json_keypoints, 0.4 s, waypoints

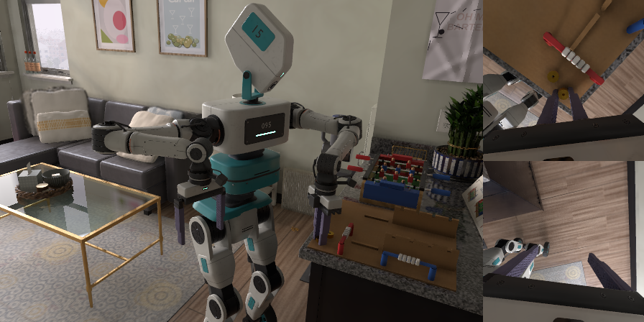R 287 -389 78, 0 0 -100, 0 -100 0, 128. L 475 -54 19, 0 0 -100, 93 -38 0, 26. Base. Camera 1098 -936 655, -71 62 -34, 65 76 2
{"right": {"points": [287.2, -389.3, 197.9, 287.2, -315.3, 77.9, 287.2, -463.3, 77.9]}, "left": {"points": [475.6, -53.7, 139.0, 496.5, -62.6, 19.0, 454.4, -45.3, 19.0]}, "base": [0.0, 0.0, 0.000]}

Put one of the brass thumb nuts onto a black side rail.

{"right": {"points": [287.3, -389.0, 198.0, 287.3, -315.0, 77.9, 287.3, -463.0, 78.0]}, "left": {"points": [475.6, -53.6, 153.8, 484.7, -57.7, 33.8, 466.0, -50.0, 33.8]}}
